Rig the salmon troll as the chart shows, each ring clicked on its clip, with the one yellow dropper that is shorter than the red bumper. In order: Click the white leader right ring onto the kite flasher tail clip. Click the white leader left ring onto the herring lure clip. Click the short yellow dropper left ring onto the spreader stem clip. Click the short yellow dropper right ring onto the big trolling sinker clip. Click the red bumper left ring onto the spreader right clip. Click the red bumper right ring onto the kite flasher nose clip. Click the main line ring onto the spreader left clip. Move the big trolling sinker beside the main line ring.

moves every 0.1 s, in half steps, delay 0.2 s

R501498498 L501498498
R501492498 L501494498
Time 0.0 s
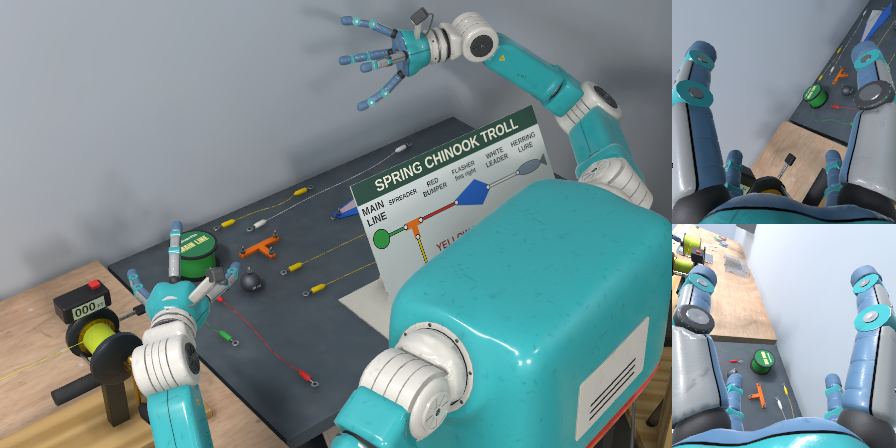C534 R497711674405506471475536590126t500427623i572500623m500572623r428500623e604752701 L435737566499506600600495502126t500573623i573500623m500427623r427500623e460779462

R501482498e500486500 L501482498e498498509
R501468498e500472497 L501466498e497490516
R503454497e500462497 L501454498e497476516
R503446500e497456497 L501446498e494466513
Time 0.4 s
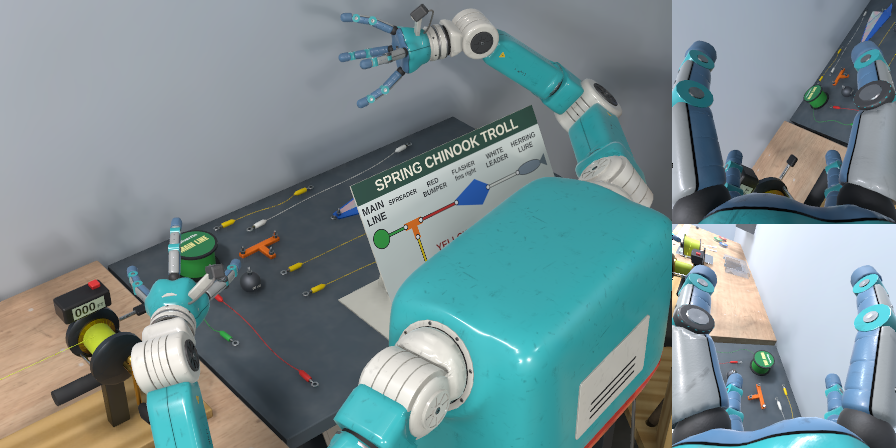C534 R497708674405506471475536590126t500427623i572500623m500572623r428500623e604751701 L435735566499506600600495502126t500573623i573500623m500427623r427500623e460778463

R503444500e497452497 L501446498e494462511
R500452500e498456499 L500452500e496464507
R500458500e500460497 L501456498e501466506
R501454498e500458497 L501454498e501464506
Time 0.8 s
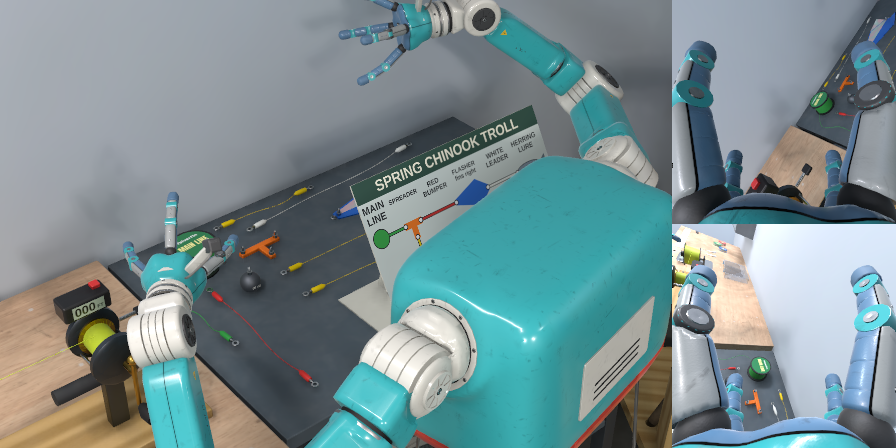C534 R498697674405506471475536590126t500427623i572500623m500572623r428500623e603742700 L435724566499506600600495502126t500573623i573500623m500427623r427500623e458771466

R501452498e501456498 L501452498e499462507
R501456498e501458498 L500456500e501464506
R500458500e501460498 L500458500e501464506
R500456500e498460499 L501456498e501464506
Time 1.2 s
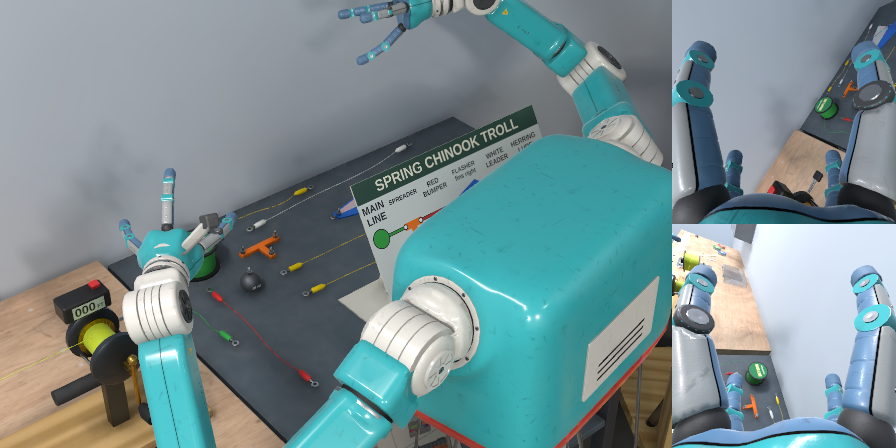C534 R498688674405506471475536590126t500427623i572500623m500572623r428500623e603732700 L435715566499506600600495502126t500573623i573500623m500427623r427500623e458763467

R501458498e501460498 L501456498e501466506
R501466498e504466498 L501466498e505474507
R501480498e504480498 L502480501e508486506
Le503500505
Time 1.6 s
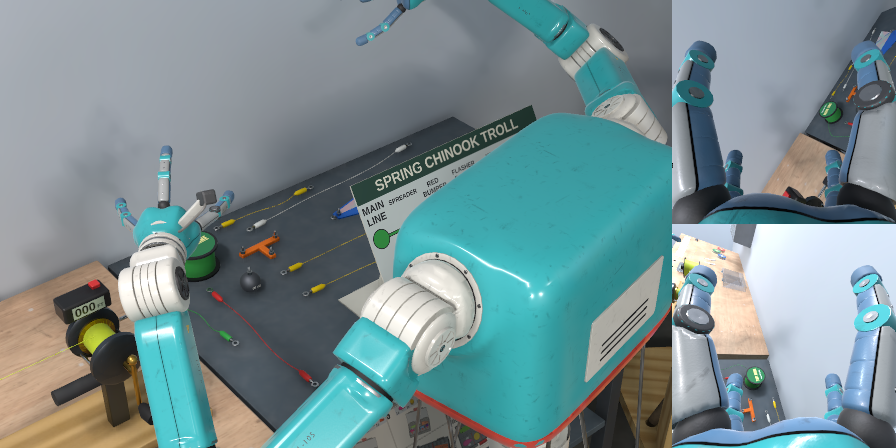C534 R497680674405506471475536590126t500427623i572500623m500572623r428500623e603723700 L435706566499506600600495502126t500573623i573500623m500427623r427500623e458755469

L501498498
hold
hold
R503496500
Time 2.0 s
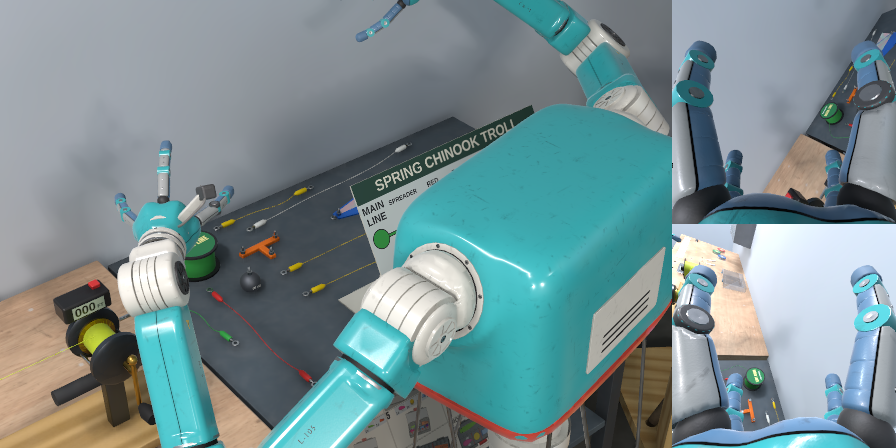C534 R497679674405506471475536590126t500427623i572500623m500572623r428500623e603721699 L435705566499506600600495502126t500573623i573500623m500427623r427500623e459754470

B500500503
B499500511
B497500524
R501496496 B495500537
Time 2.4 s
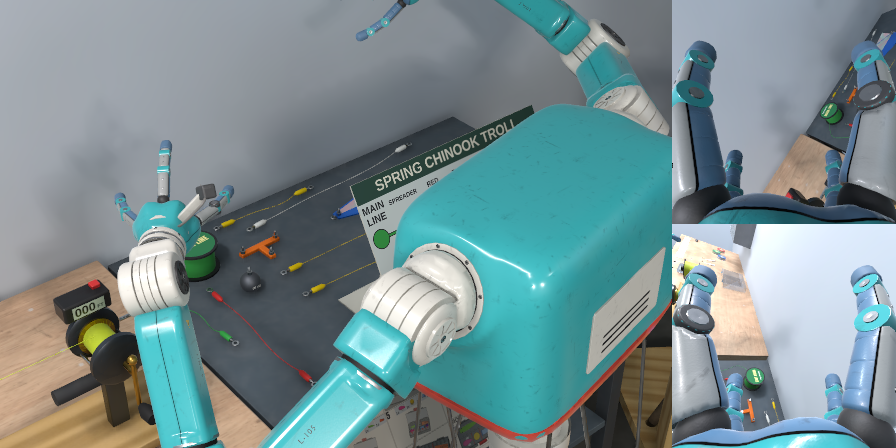C534 R497678674405506471475536590126t500427623i572500623m500572623r428500623e603721699 L435705565498506600600495502126t500573623i573500623m500427623r427500623e459754470

B494501548
L500498497 B493503558
R497498500 B492503567
L500498497 B492504575
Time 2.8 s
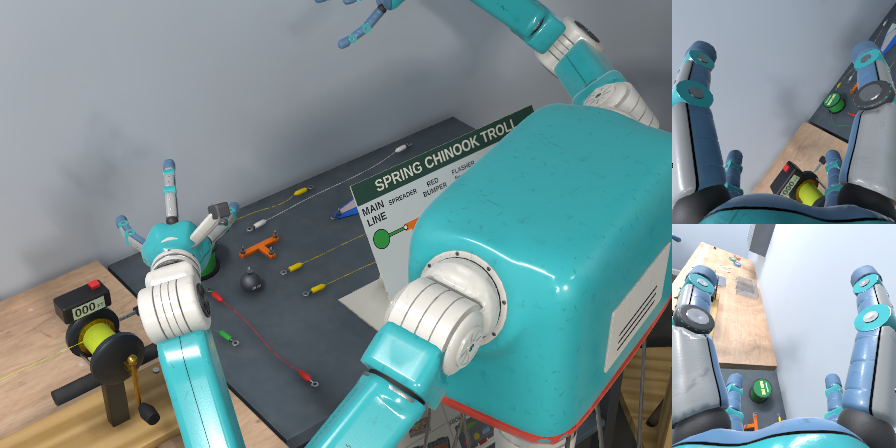C534 R488678666408506460465536586126t500427623i572500623m500572623r428500623e592721702 L438705551488506599599495513126t500573623i573500623m500427623r427500623e470754460

R503496497 L503496497500498500500 B491506581
B490508585
R499498498 L502498499 B491510589
B492512591
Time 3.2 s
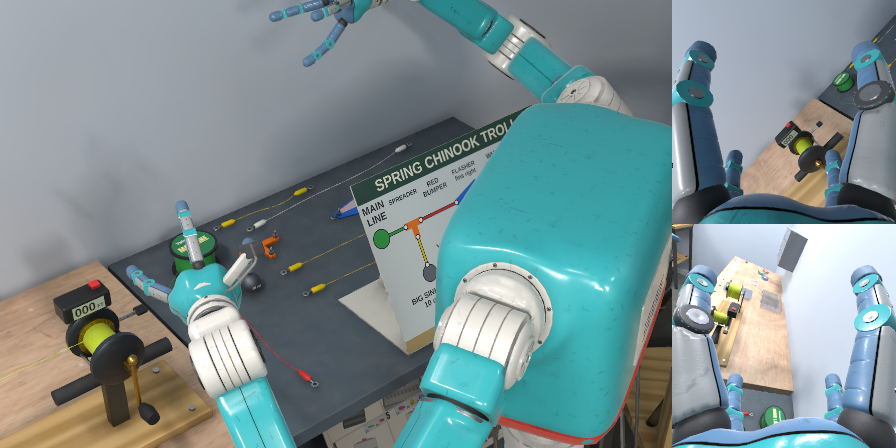C534 R473678649418506444449536578126t500427623i572500623m500572623r428500623e570721705 L446705527468507595595495532126t500573623i573500623m500427623r427500623e494754444

B493514587
B494515582
B495517574
B496519560
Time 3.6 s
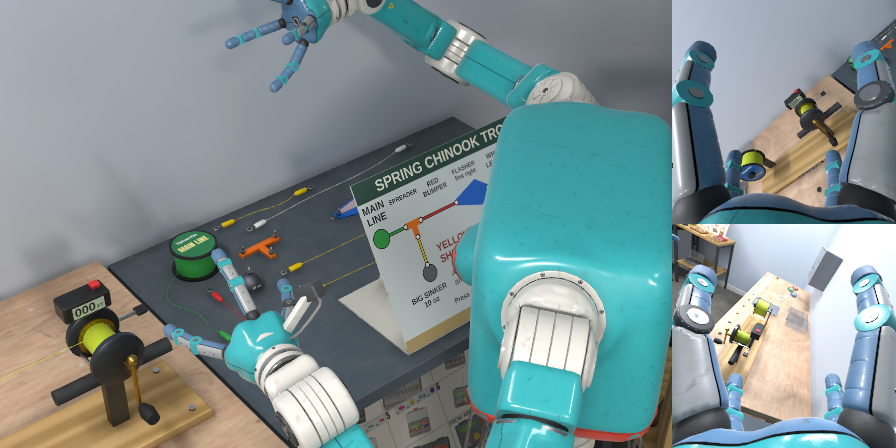C534 R461678627431506428434536566126t500427623i572500623m500572623r428500623e544721703 L461705502449506586586495551126t500573623i573500623m500427623r427500623e525754432

B497520547
R501498502 L498498501 B498522532
B499523517
L498496502
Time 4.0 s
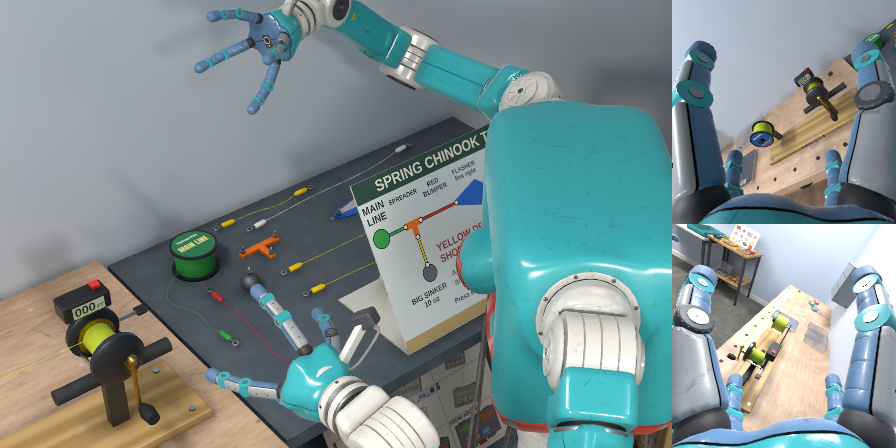C534 R454678612443506418425536556126t500427623i572500623m500572623r428500623e523721697 L472705488437506577577495563126t500573623i573500623m500427623r427500623e548754427

R502498502 L500496502500502500500
hold
hold
L500498500
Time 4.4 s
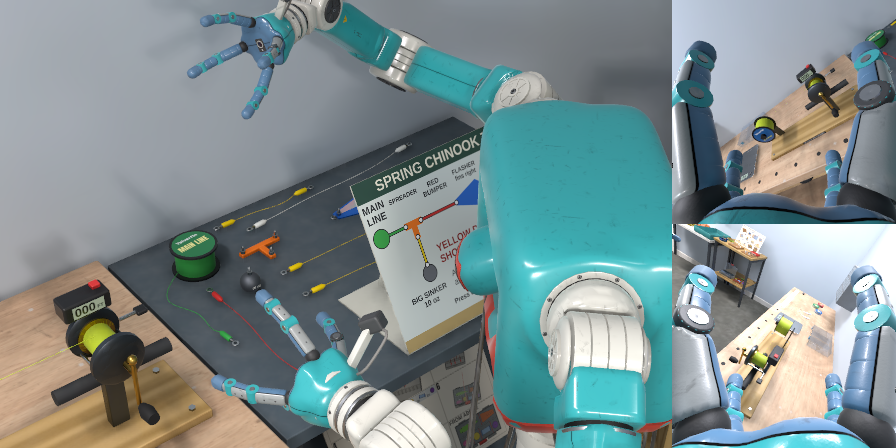C534 R453678610444506417424536554126t500427623i572500623m500572623r428500623e519721696 L473705486436507577576495564126t500573623i573500623m500427623r427500623e552754427

hold
hold
hold
B500500500 E495500
